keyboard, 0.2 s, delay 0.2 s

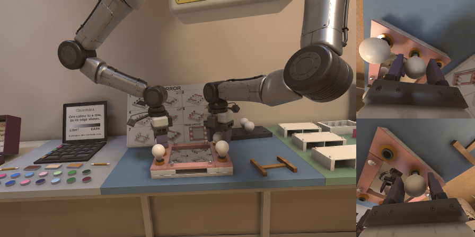R 129 271 742, 1 100 0, 75 0 -66, 54. L -86 271 755, 0 100 0, -25 0 97, 54. Base. Camera 361, -2 24 97, 100 8 0

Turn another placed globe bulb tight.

R> k1 q24 L> q24
